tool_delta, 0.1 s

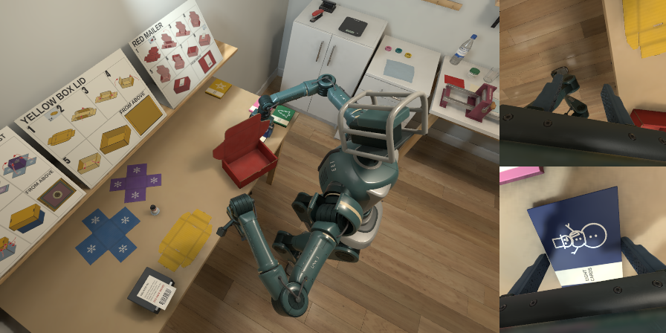R 122 1138 991, -5 100 4, 87 6 -48, 109. L 19 985 366, 0 100 -1, -52 1 85, 60. Base. Camera 1957, 5 83 55, 100 -6 0

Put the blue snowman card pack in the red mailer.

R500499503494500500500 L500500500 B500500500
